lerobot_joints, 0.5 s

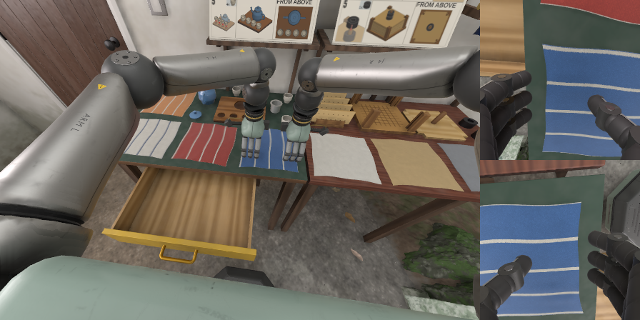R joints 110 17 -123 82 -66 22 -26, 603 -128 870, 0 0 -100, -100 -1 0, 59, tips 0 -40 145, 23 38 147, 0 38 147, -23 38 147. L joints 98 7 -101 69 -84 11 -28, 595 26 878, 0 1 -100, 100 0 0, 59, tips 0 39 145, 23 -38 147, 0 -38 147, -23 -38 147. Torso joints 658. Base. Camera 131 10 1378, 62 8 -78, 13 -99 0
{"right_j1.pos": 109.9, "right_j2.pos": 17.1, "right_j3.pos": -123.1, "right_j4.pos": 81.9, "right_j5.pos": -65.9, "right_j6.pos": 22.3, "right_j7.pos": -26.4, "right_grip.pos": 47, "right_thumb_x.pos": 0.0, "right_thumb_y.pos": -39.6, "right_thumb_z.pos": 144.6, "right_index_x.pos": 23.0, "right_index_y.pos": 37.5, "right_index_z.pos": 146.8, "right_middle_x.pos": 0.0, "right_middle_y.pos": 37.5, "right_middle_z.pos": 146.8, "right_ring_x.pos": -23.0, "right_ring_y.pos": 37.5, "right_ring_z.pos": 146.8, "left_j1.pos": 98.0, "left_j2.pos": 6.9, "left_j3.pos": -100.9, "left_j4.pos": 69.4, "left_j5.pos": -83.8, "left_j6.pos": 10.7, "left_j7.pos": -27.7, "left_grip.pos": 47, "left_thumb_x.pos": 0.0, "left_thumb_y.pos": 39.4, "left_thumb_z.pos": 145.1, "left_index_x.pos": 23.0, "left_index_y.pos": -37.8, "left_index_z.pos": 146.6, "left_middle_x.pos": 0.0, "left_middle_y.pos": -37.7, "left_middle_z.pos": 147.1, "left_ring_x.pos": -23.0, "left_ring_y.pos": -38.1, "left_ring_z.pos": 146.8, "t1.pos": 657.7, "forward.pos": 0.0, "left.pos": 0.0, "turn_left.pos": 0.0}

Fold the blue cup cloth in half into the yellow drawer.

{"right_j1.pos": 110.2, "right_j2.pos": 17.5, "right_j3.pos": -122.8, "right_j4.pos": 82.9, "right_j5.pos": -66.0, "right_j6.pos": 21.9, "right_j7.pos": -25.9, "right_grip.pos": 48, "right_thumb_x.pos": 0.0, "right_thumb_y.pos": -39.7, "right_thumb_z.pos": 144.5, "right_index_x.pos": 23.0, "right_index_y.pos": 37.9, "right_index_z.pos": 146.8, "right_middle_x.pos": 0.0, "right_middle_y.pos": 37.9, "right_middle_z.pos": 146.8, "right_ring_x.pos": -23.0, "right_ring_y.pos": 37.9, "right_ring_z.pos": 146.8, "left_j1.pos": 98.2, "left_j2.pos": 7.4, "left_j3.pos": -100.5, "left_j4.pos": 70.6, "left_j5.pos": -84.0, "left_j6.pos": 10.4, "left_j7.pos": -27.0, "left_grip.pos": 48, "left_thumb_x.pos": 0.0, "left_thumb_y.pos": 40.2, "left_thumb_z.pos": 145.1, "left_index_x.pos": 23.0, "left_index_y.pos": -38.2, "left_index_z.pos": 146.6, "left_middle_x.pos": 0.0, "left_middle_y.pos": -38.0, "left_middle_z.pos": 147.1, "left_ring_x.pos": -23.0, "left_ring_y.pos": -38.1, "left_ring_z.pos": 147.0, "t1.pos": 657.7, "forward.pos": 78.7, "left.pos": -9.2, "turn_left.pos": 0.0}
